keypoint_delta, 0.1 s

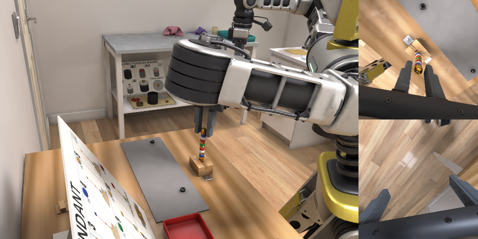R 222 299 1107, 0 100 0, -27 0 -96, 110. L 79 381 728, -1 100 -1, -82 0 57, 24. Base. Camera 506, 2 44 90, 100 -4 0

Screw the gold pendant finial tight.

R500500500 L499500499496500489508500515 B500500500
